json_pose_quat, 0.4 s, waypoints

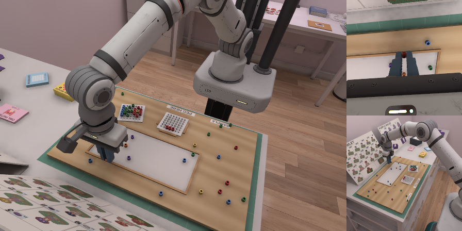R 710 -162 57, -1 0 -100, 6 -100 0, 9. Camera 944 99 528, -68 -26 -69, -43 90 8
{"arm": {"position": [0.710, -0.162, 0.057], "rotation": [0.000, -0.999, -0.032, 0.005], "gripper": 0.009}}

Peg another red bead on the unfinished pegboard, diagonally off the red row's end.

{"arm": {"position": [0.569, -0.090, 0.067], "rotation": [0.000, -0.999, -0.032, 0.004], "gripper": 0.006}}
